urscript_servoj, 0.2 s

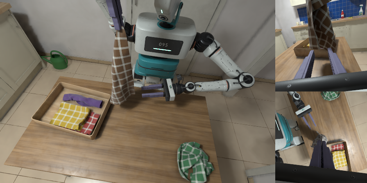R joints 163 25 -124 57 -28 115 -27, 373 -189 547, 10 22 -97, 89 -45 -1, 2. L joints 65 52 -94 131 -4 -2 -114, 348 -69 156, 18 -97 -14, -98 -19 0, 41. Torso joints 305. Base. Camera 829 -77 800, -59 -3 -80, -14 99 6
servoj([2.8416, 0.4302, -2.1566, 1.0023, -0.4809, 2.0151, -0.4710]) # right
rq_move(250) # right
servoj([1.1279, 0.9033, -1.6345, 2.2784, -0.0611, -0.0343, -1.9863]) # left
rq_move(173) # left
set_torso([0.305])
set_base([0.000, 0.000, 0.0000])

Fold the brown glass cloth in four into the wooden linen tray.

rq_move(255) # right
servoj([1.1284, 0.9041, -1.6350, 2.2791, -0.0609, -0.0338, -1.9861]) # left
